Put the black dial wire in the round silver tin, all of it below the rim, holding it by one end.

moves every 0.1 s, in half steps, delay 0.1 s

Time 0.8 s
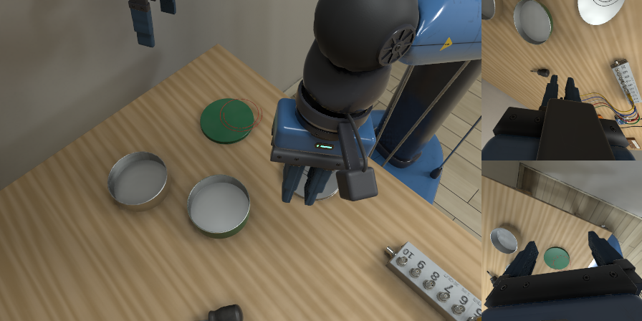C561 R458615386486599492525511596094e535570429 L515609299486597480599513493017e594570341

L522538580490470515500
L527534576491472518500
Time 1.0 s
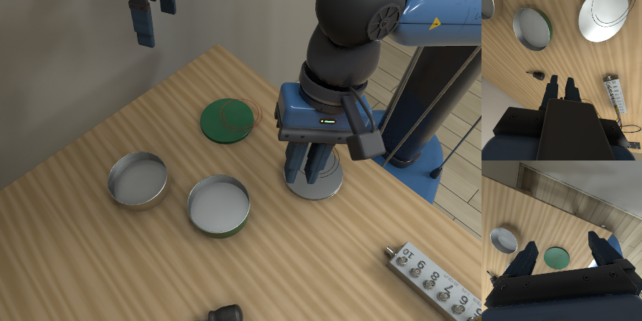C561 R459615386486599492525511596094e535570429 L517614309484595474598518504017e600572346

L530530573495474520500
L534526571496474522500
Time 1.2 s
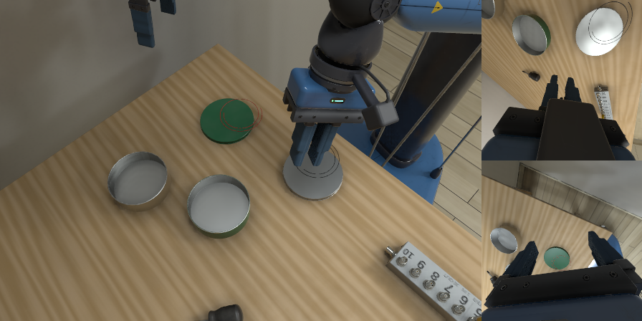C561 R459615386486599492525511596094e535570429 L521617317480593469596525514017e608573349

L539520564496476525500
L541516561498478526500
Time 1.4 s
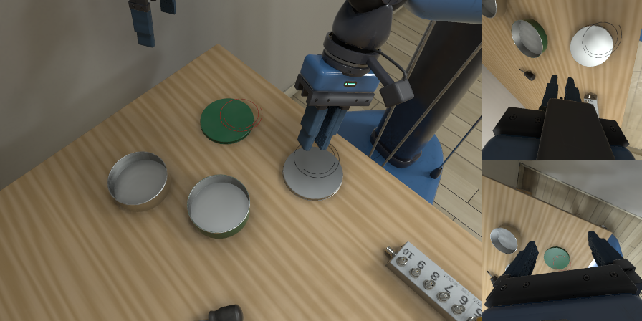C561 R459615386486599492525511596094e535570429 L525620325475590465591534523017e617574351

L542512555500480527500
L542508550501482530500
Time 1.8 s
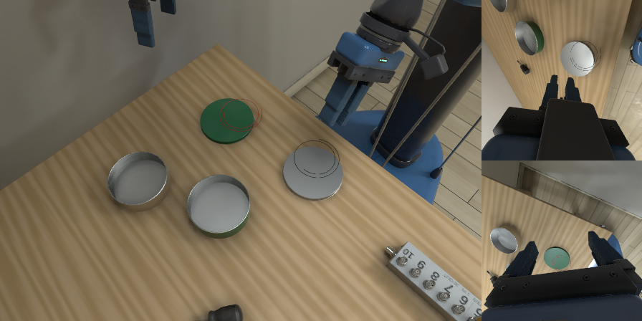C561 R459615386486599492525511596094e535570429 L534622337461583460577553535017e634572349

L538494537511490528500
L530494526509494522500
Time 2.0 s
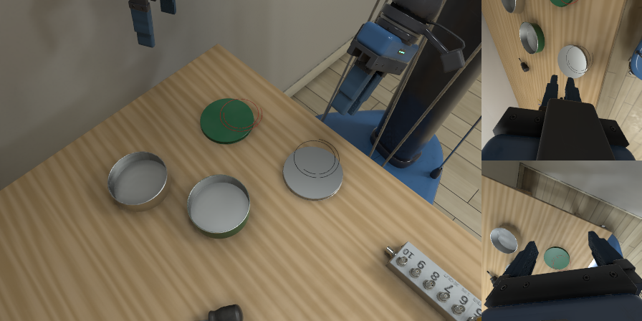C561 R459615386486599492525511596094e535570429 L539621342453580461569560540017e642569344

L519496516506496514500
hold
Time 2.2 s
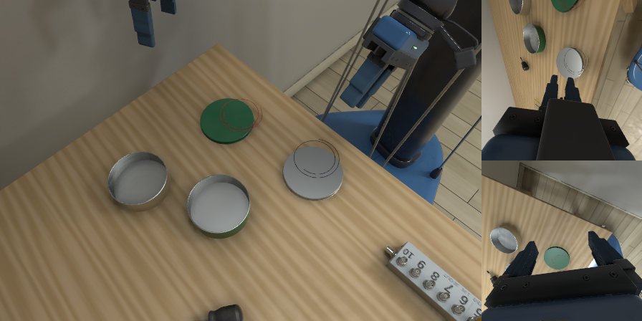C561 R459615386486599492525511596094e535570429 L542621344448577463563564543017e647567340

hold
L500500500
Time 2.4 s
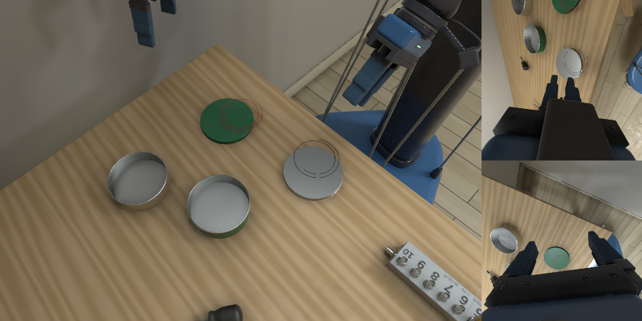C561 R459615386486599492525511596094e535570429 L542621344447576463562564544017e648567339

hold
R502502501 L502504501
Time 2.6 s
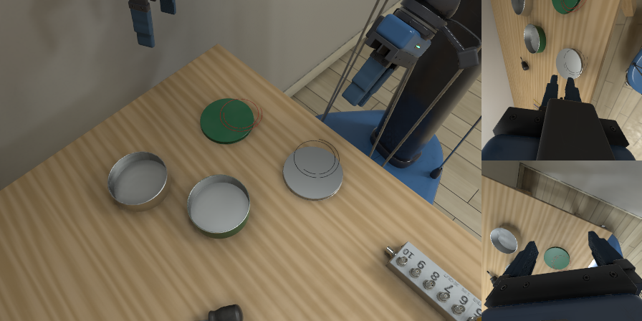C561 R458615386486599492525511596094e535570429 L542621344447577463563564544017e648567339

R502514501e500516500 L500516500e500516500
R500532500e500534500 L500530500e502534501
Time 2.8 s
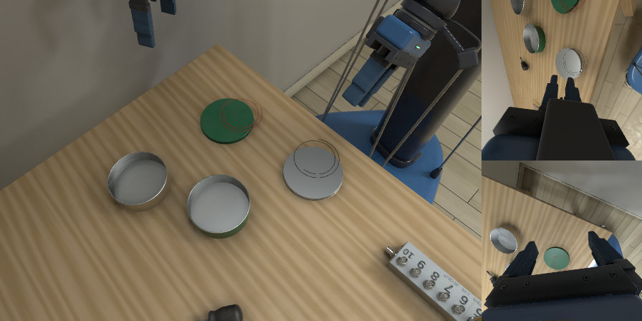C561 R459615386486599492525511596094e535570429 L542622344447577463563564544017e648567339

R500544500e500542500 L500542500e502542501
R498550499e502542501 L500552500e500540500
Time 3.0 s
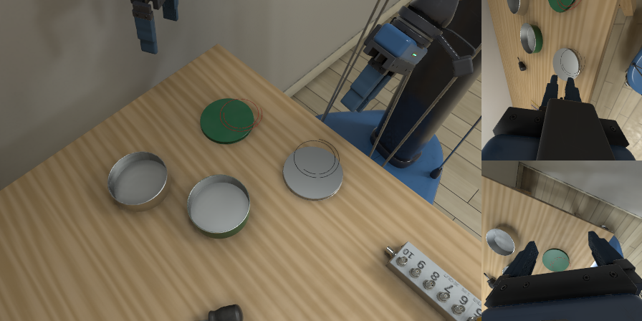C561 R459620386486599492525511596094e535573429 L542626344447577463563564544017e648570339

R500546500e500540500 L500548500e500540500
R500540500e500540500 L500540500e500540500
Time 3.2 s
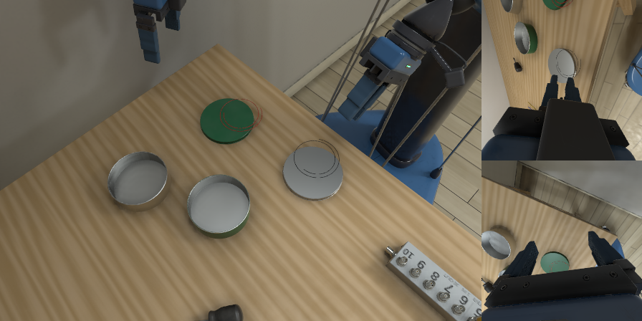C561 R459626386487599492525511596094e535578429 L542632344448577463563564544017e648575339

R500536500e500540500 L500536500e500540500
R500540500e500540500 L500540500e500540500
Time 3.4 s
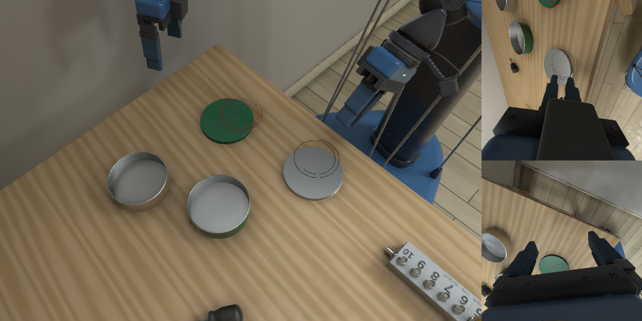C561 R459630386486599492525511596094e535582429 L542636344447577463563564544017e648579339

R500540500e500540500 L500540500e500540500
R500536500e500540500 L500536500e502540501
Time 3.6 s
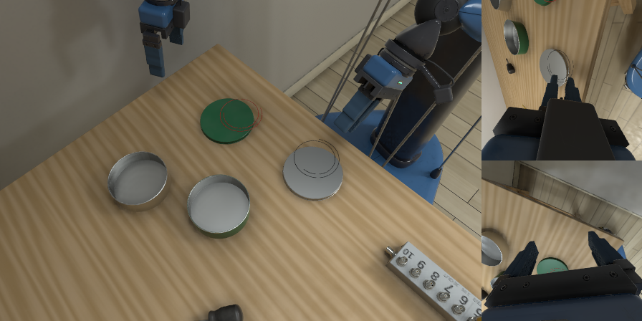C561 R459635386486599492525511596094e535587429 L542641344447577463563564544017e648584339

R500530500e500540500 L500530500e503540499
R500518500e498532499 L500520500e503532499
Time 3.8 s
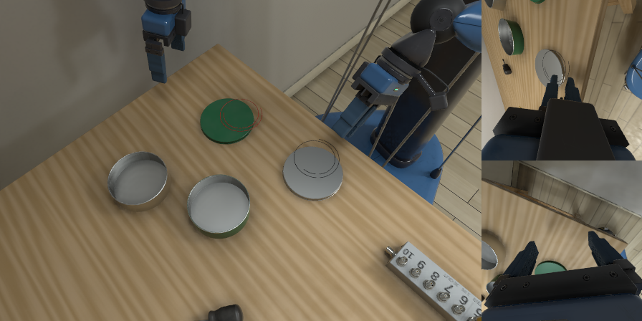C561 R459639386486599492525511596094e535591429 L542645344447577463563564544017e648588339

hold
hold
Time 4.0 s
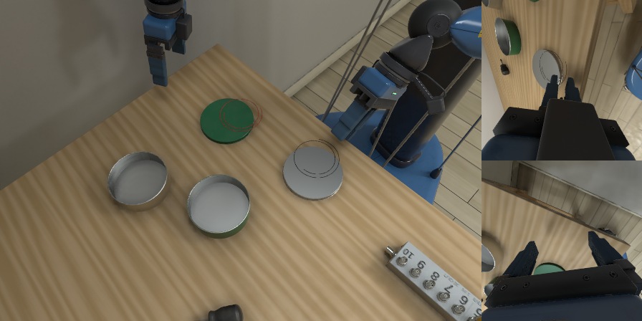C561 R459640386486599492525511596094e535595429 L542647344447577463563564544017e648592339

hold
hold
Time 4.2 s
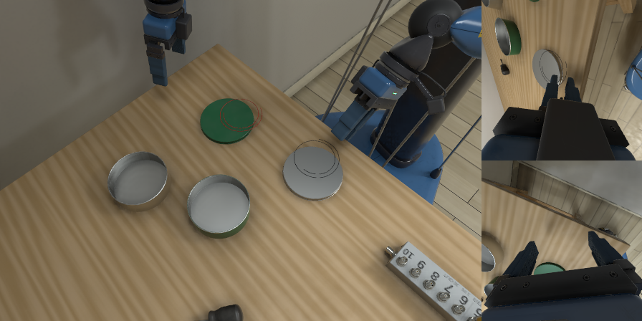C561 R459640386486599492525511596094e535595429 L542646344447577463563564544017e648593339

hold
L498504499506502492500
L495510497512502486500
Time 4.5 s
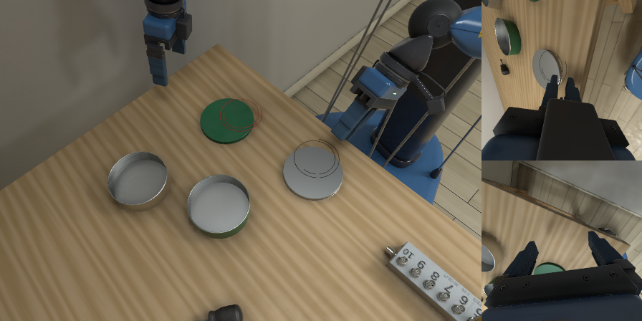C561 R459640386486599492525511596094e535595429 L542646344447577463563564544017e648592339

L491512496513500482500
L492516494512500481500
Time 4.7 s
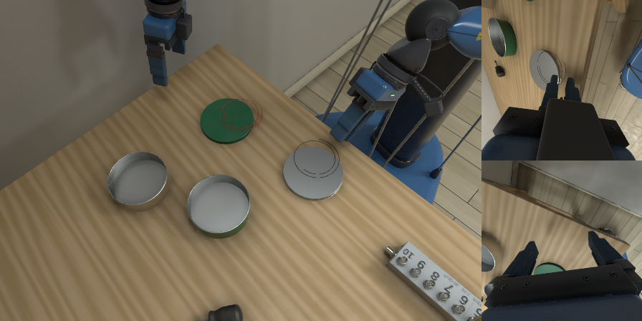C561 R459640386486599492525511596094e535595429 L542648344451581467566559546017e647593342

L492518494509500487500
L494518495507500490500
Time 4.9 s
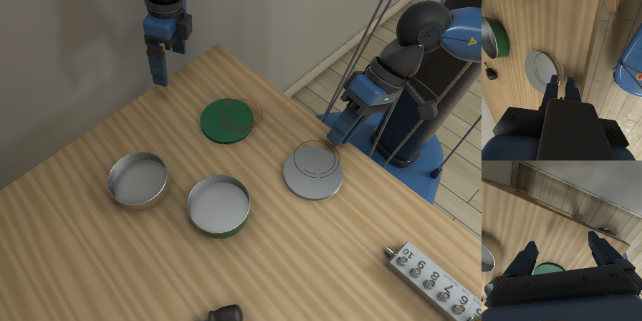C561 R459640386486599492525511596094e535595429 L541649343458586471570552549017e644595345

L494514495
L496512496
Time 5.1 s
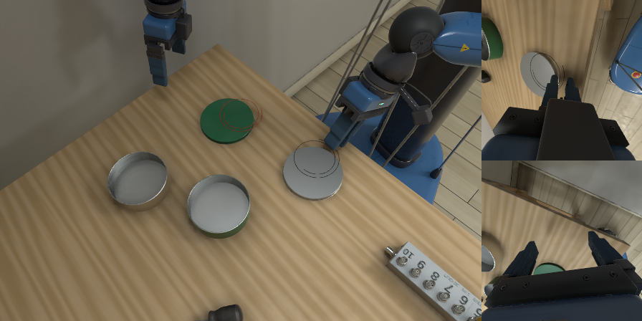C561 R458640386486599492525511596094e535595429 L540651343461588473572547550017e642595347

L493506496
L491502496
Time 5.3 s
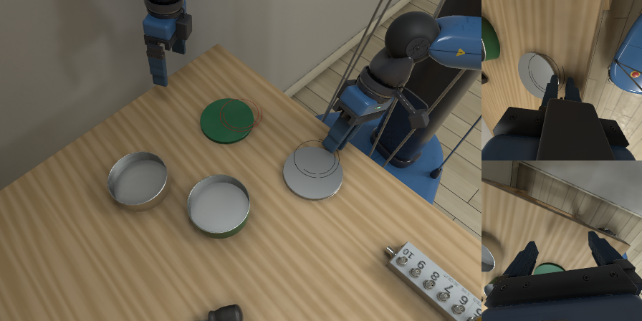C561 R459640386486599492525511596094e535595429 L539653342461588474573547550018e641595348

L490500493
R498502499 L492500494500500500483
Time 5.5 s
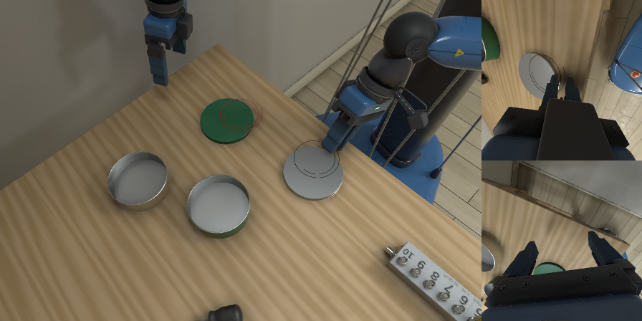C561 R459640386486599492525511596094e535595429 L539653342462588474573547551017e640596348

hold
hold
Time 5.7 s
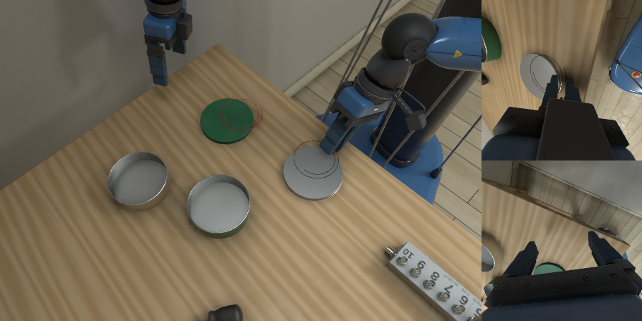C561 R459640386486599492525511596094e535595429 L538653341462589474573547550017e640596348

hold
L502498501
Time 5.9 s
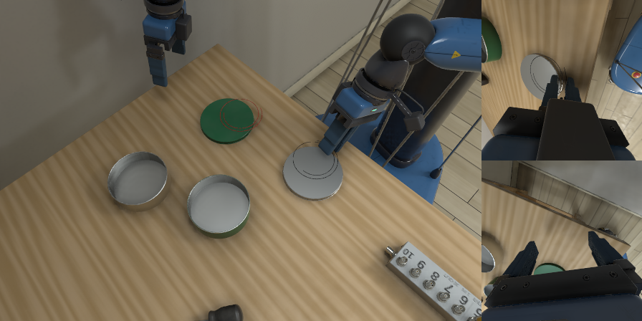C561 R458641386486599492525511596094e535595429 L538653341462589474573546551012e640596348

hold
hold
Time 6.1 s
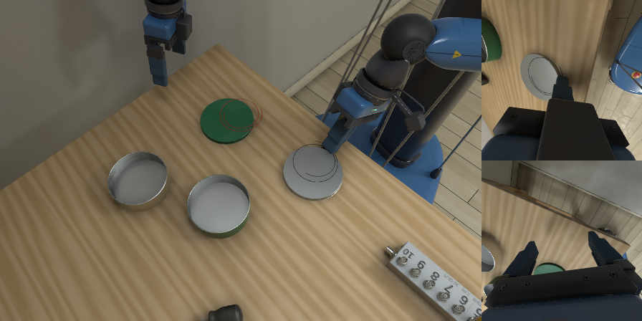C561 R459640386486599492525511596094e535595429 L538653341462588474573547551000e640596348

hold
L500486500
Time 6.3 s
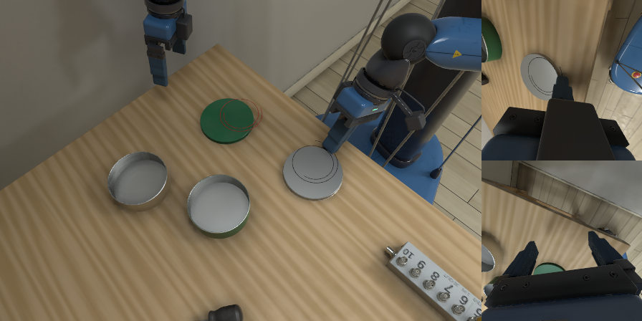C561 R459640386486599492525511596094e535595429 L538652341462588474573547551000e640596348

L500468500498500504500
L496446500494500508500
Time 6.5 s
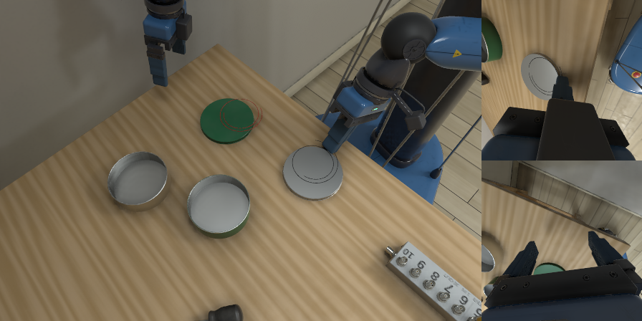C561 R459640386486599492525511596094e535595429 L538651341462588474573547550000e640596348

L489428499489500513500
L486428497486500520500
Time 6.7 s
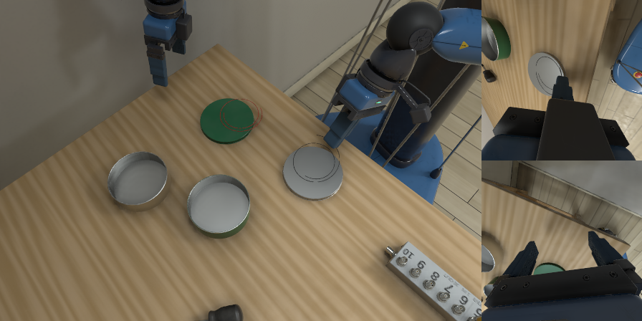C561 R459640386486599492525511596094e535595429 L537646341459587472571550549000e641596348

L484440496483500525500
L484452496483500525500
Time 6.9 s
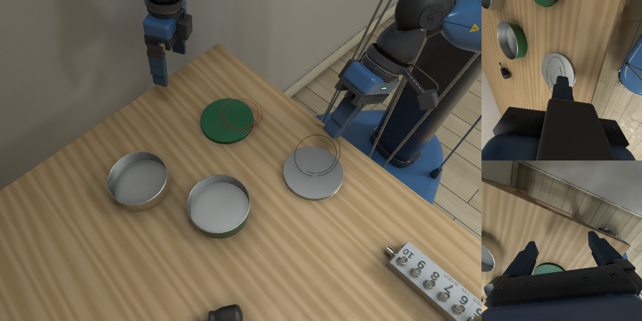C561 R459640386486599492525511596094e535595429 L536637341453582467567557547000e642595346

L486464497484500523500
L491480500488500514500
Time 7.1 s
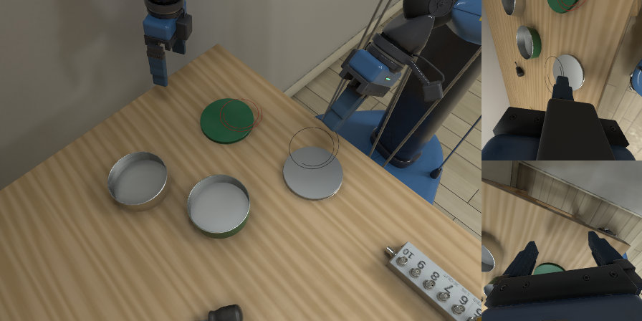C561 R459640386486599492525511596094e535595429 L534632340445575462561566543000e644595344

hold
L498500499500500500500
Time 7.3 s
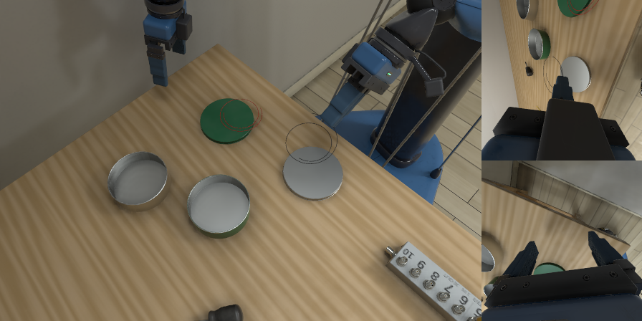C561 R459640386486599492525511596094e535595429 L533629340441569459557572539000e644594343

hold
hold
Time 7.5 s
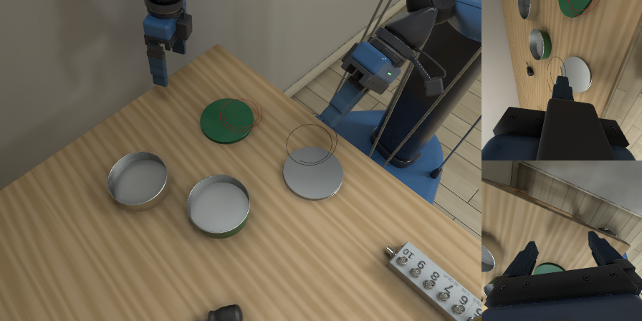C561 R459640386486599492525511596094e535595429 L533629340441569459557572539000e644594343

hold
hold
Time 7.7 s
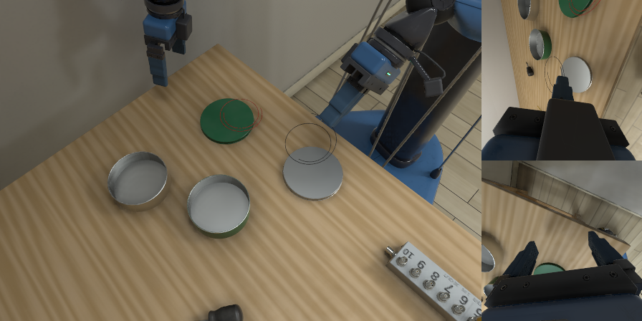C561 R459640386486599492525511596094e535595429 L533629340441569459557572539000e644594343

hold
hold
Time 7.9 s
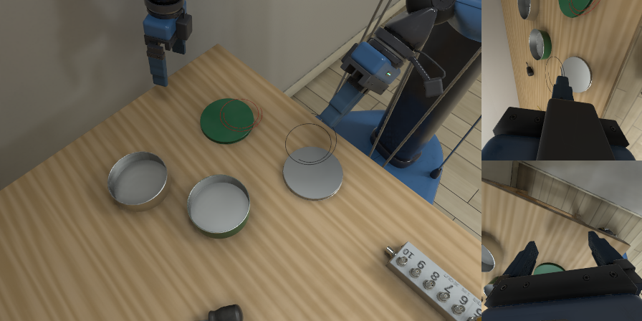C561 R459640386486599492525511596094e535595429 L533629340441569459557572539000e644594343

hold
hold
